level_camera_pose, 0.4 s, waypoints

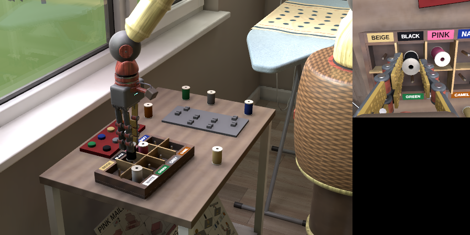R -133 703 1279, 0 100 0, 51 0 86, 27. Camera 1541, 0 44 90, 100 1 0
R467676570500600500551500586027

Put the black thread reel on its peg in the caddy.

R467682570501600500551499586020
